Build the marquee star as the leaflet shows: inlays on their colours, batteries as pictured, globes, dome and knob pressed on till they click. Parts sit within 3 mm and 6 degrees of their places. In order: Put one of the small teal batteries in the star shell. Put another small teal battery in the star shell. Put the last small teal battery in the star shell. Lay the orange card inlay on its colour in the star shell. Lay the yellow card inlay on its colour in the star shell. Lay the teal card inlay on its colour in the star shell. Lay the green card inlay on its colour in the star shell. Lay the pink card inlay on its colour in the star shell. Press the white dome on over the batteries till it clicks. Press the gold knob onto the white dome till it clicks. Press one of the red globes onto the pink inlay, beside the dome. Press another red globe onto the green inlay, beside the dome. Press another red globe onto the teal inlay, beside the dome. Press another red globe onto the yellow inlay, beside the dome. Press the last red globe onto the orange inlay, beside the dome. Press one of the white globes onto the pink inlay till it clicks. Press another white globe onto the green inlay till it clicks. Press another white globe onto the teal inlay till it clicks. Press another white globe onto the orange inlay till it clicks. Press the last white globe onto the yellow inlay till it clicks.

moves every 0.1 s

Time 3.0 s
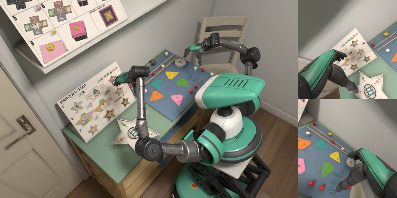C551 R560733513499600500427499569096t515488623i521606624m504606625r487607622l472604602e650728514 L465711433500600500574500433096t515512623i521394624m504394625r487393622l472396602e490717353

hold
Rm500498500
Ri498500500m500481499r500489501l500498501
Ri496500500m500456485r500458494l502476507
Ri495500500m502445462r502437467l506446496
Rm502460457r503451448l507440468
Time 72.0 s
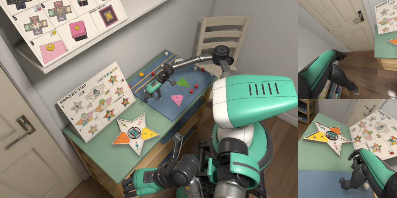C551 R496772463498599485409492459043t516507620i515587620m506544574r490541566l479539559e599716503 L488684304500600500600500493096t515512623i521394624m504394625r487393622l472396602e540701258

R506500539503466502500
R507500543504462502500
R508499545504459503500
R508499545505458503500e466496496
R509500545506459502500
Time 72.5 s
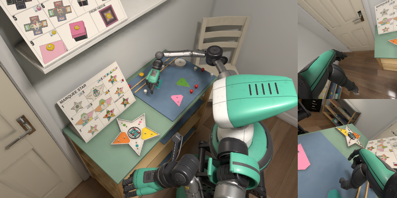C551 R501772489501600493463494407043t516507620i515587620m506544574r490541566l479539559e589716502 L488684304500600500600500493096t515512623i521394624m504394625r487393622l472396602e540701258

R508499545506460502500
R508501542506462501500
R507503537506466501500
R506507527505475500500
R504509517504485500500
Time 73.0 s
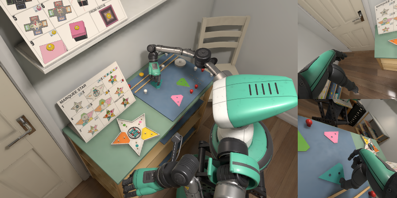C551 R505774508499600501519501402043t516507620i515587620m506544574r490541566l479539559e571717497 L487684304500600500600500493096t515512623i521394624m504394625r487393622l472396602e540701258

R502506508503493499500
R501502502
hold
hold
R500506499
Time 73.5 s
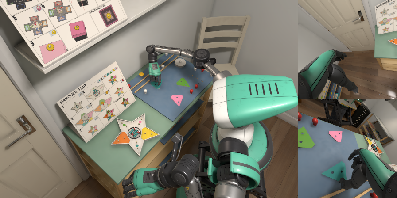C551 R505775509500600503523502403043t516507620i515587620m506544574r490541566l479539559e569717496 L488684304500600500600500493096t515512623i521394624m504394625r487393622l472396602e540701258

R501514499e502501499
R501520499500501501500
R500521500
R500519500500500500500
R500513500
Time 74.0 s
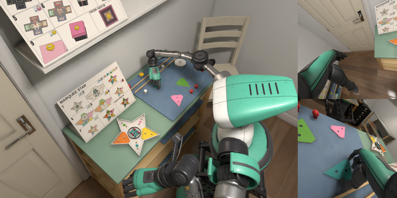C551 R505785509500600503522503403043t516507620i515587620m506544574r490541566l479539559e568720496 L488684304500600500600500493096t515512623i521394624m504394625r487393622l472396602e540701258

R501506500
Rt499499500
R501504501
hold
Rt499502497i500497496
Rt499505492i500495492
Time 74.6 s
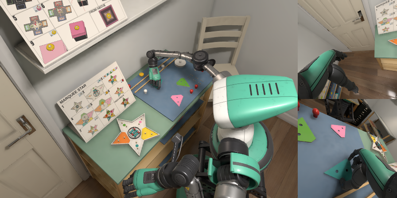C551 R505785509499600503522503403042t515508618i515585618m506544574r490541566l479539559e568720496 L488684304500600500600500493096t515512623i521394624m504394625r487393622l472396602e541701258

Ri500498497
Rt500504498i500499501
Rt500503504i501493503m500500498r500500499l500501499
Rt500504504i501491501m500500497r500500497l500500497
Rt500505501i501491498m500500497l501500497
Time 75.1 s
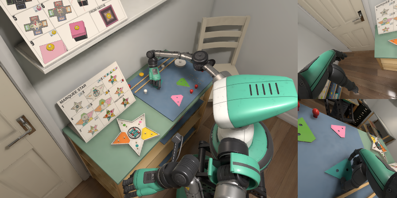C551 R505785508499600502522502403040t515509617i515585617m506544572r490541564l479539558e568720495 L488684304500600500600500493096t515512623i521394624m504394625r487393622l472396602e540701258

Rt500506498m500500497r500500497l501500497
Rt500507498i501493498m500500497r500500497
Rm500500497l500500498
Rm500500497r500501497l500501498
R501500500
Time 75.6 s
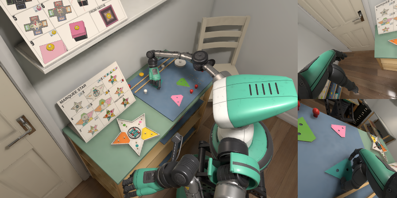C551 R505786509499600503522503403040t515509616i515585615m506544567r490541559l479540554e568720495 L488684304500600500600500493096t515512623i521394624m504394625r487393622l472396602e540701258

R500497500m500500497r500501498l500501499
R500493500
R499488498500502500500t500506499m500501498r500501498l500501499
R498484493500504500500
R495478481501509500500
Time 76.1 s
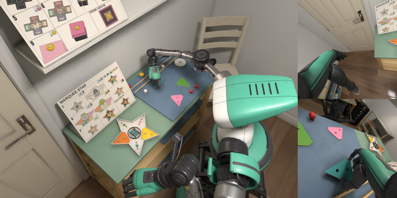C551 R504780507500600503518503402041t515509616i515585615m506545564r490542557l478541552e570719496 L488684304500600500600500493096t515512623i521394624m504394625r487393622l472396602e540701258

R491475469501516500500
R488481458501523500500e524488508
R486490450501527500500
R485497445501528500500
R485500445501529500500
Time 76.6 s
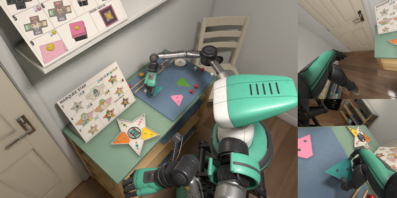C551 R497774482502600506474507404041t515509616i515585615m506545564r490542557l478541552e580715500 L488684304500600500600500493096t515512623i521394624m504394625r487393622l472396602e541701258

R484500445501529501500
R484499445501529502500
R484499445501529502500e497492499
R484500445501529501500e487489496
R484500445501529501500e479489493
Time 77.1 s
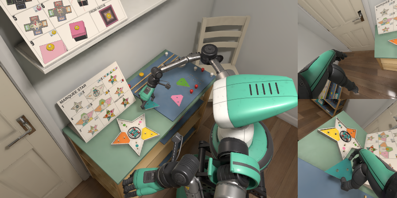C551 R488774454505600507429509431041t515509616i515585615m506545564r490542557l478541552e579712500 L488684304500600500600500493096t515512623i521394624m504394625r487393622l472396602e541701258

R484501444502529502500e473488490
R485501445502529502500e465484484
R485500445502529502500
R484500445502529503500
R483501445503529503500
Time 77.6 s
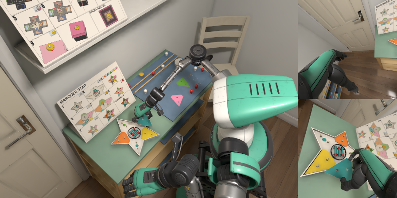C551 R480774425506600508403507477041t515509616i515585615m506545564r490542557l478541552e560705490 L488684304500600500600500493096t515512623i521394624m504394625r487393622l472396602e541701258

R483501445503529502500e447493454
R483501446503529502500e449493445
R485503449503527503500e455497441
R487506454503524503500
R491512467502518502500
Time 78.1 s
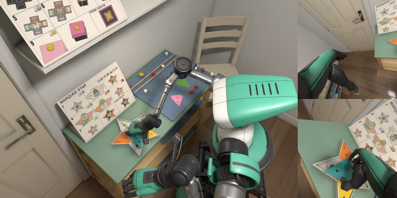C551 R472776398506599509403504525041t515509616i515585615m506545564r490542557l478541552e535703462 L488684304500600500600500493096t515512623i521394624m504394625r487393622l472396602e540701258

R494513480501511501500
R498509491500505501500
hold
hold
hold
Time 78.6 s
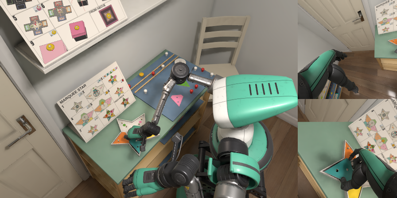C551 R471779395506599509405503532041t515509616i515585615m506545564r490542557l478541552e531706455 L488684304500600500600500493096t515512623i521394624m504394625r487393622l472396602e540701258

R500503502493501504500
R500507503488501507500
R501509503491501505500
R500508502
R500508500499500500500
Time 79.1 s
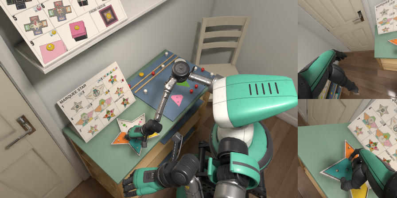C551 R470783395499600498406500533041t515509616i515585615m506545564r490542557l478541552e533709461 L488684304500600500600500493096t515512623i521394624m504394625r487393622l472396602e540701258

R500507500e499501498
R500504500
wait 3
Rt500505500i500494500
Rt500502500i500498500
R501501500t500499501i500501501
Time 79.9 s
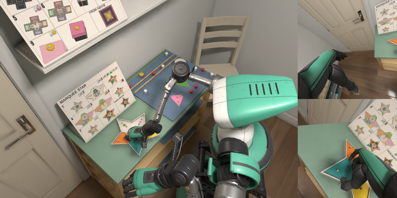C551 R470784395500600497406501533041t515509615i515585616m506545564r490542557l478541552e533709460 L488684304500600500600500493096t515512623i521394624m504394625r487393622l472396602e540701258

Rt500499502i500502502
Rt500498504i500503504
hold
R501502501
Rt500497501
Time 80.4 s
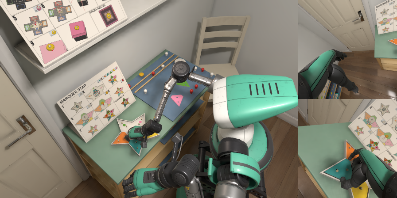C551 R470783395500600497406501533042t515510619i515589620m506545564r490542557l478541552e533709460 L488684304500600500600500493096t515512623i521394624m504394625r487393622l472396602e540701258

Rt500495501
R501503500t500494501
R501501500
R502496501t500494501
R503488503500501500500
R505477512500504500500t500494500
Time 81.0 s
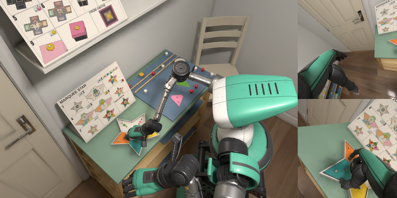C551 R470782396500600497406501533045t515507620i515589620m506545564r490542557l478541552e534708461 L487684304500600500600500493096t515512623i521394624m504394625r487393622l472396602e540701258

R508470523500506500500t500500499i500499500m500499504r500500502l500500502
R512475536501510500500t500502499m500500506r500497504l500500503e518485526
R516485545500513500500m500500506r500498506l500499503e521488528
R519493549500514500500t500502500i501499501m500500505r500500504l500500503e524493530
R521498551500514499500i500499501m500499504r500501503l501498503e526498530
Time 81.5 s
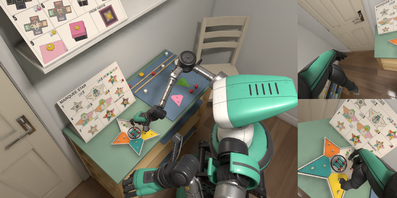C551 R478771415498600497414500551045t515506619i515588620m506544571r490540563l478540556e544702475 L488684304500600500600500493096t515512623i521394624m504394625r487393622l472396602e540701258

R522499551500515499500r500500502l501498503e529498530
R524500550500515499500r500500502l501499503
R524500549501515499500m500500501r500500502
R525500549501515499500r500500501
R526500548500515499500e535503522
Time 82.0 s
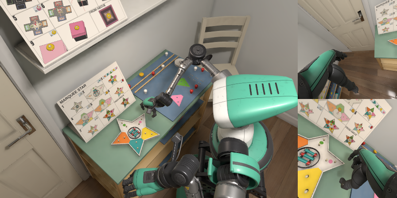C551 R490771441498600497431501572043t515507620i515587621m506543574r490541566l479539560e561704490 L488684304500600500600500493096t515512623i521394624m504394625r487393622l472396602e541701258

R527500547500515498500
R528500546500515498500
R529500546501515499500
R530500546501515499500
R530499545501515499500
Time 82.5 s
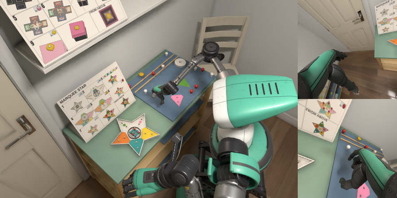C551 R506771466499600497453502588043t515507620i515587621m506543574r490541566l479539560e583708500 L488684304500600500600500493096t515512623i521394624m504394625r487393622l472396602e540701258

R531499544500515499500
R532500543500515499500
R533500542501515499500
R535499541501515499500
R536499541501515499500
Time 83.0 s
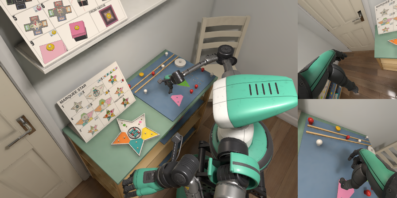C551 R521771487499600497476503597043t515507620i515587621m506543574r490541566l479539560e607716502 L488684304500600500600500493096t515512623i521394624m504394625r487393622l472396602e540701258

R536500540500515499500
R537500540500515499500e539518489
R537500539501514499500e538519488
R536502535501513499500e532518486
R533505531501512499500
